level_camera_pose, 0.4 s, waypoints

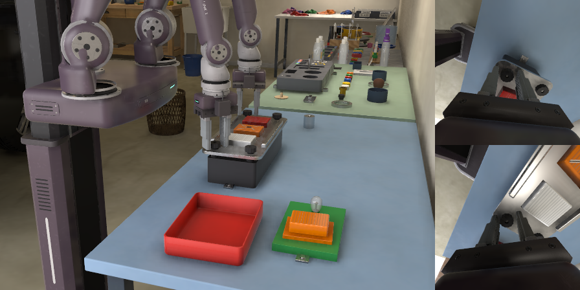R -3 389 1122, -1 100 0, 89 0 46, 38. L 92 388 1410, -1 100 0, 100 1 -4, 38. Base. Camera 491, 0 33 94, 100 0 0
R499597530499600500589500546038 L523597602499600500600501496038 B500500500

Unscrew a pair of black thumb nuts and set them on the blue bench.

R499597530499600500599501486038 L523597603500600500579500439038
